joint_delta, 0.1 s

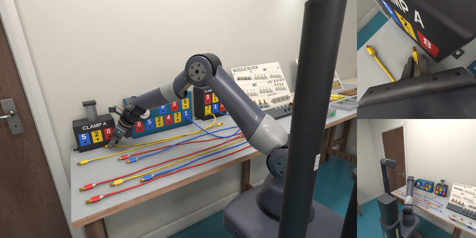R joints -31 51 59 30 38 -48, 618 420 16, 32 56 -77, 87 -50 0, 15. Torso joints 343. Base. Camera -254 509 398, 85 -42 -33, -47 -88 -7

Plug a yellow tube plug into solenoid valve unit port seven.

R499484505488507518485 B500500500
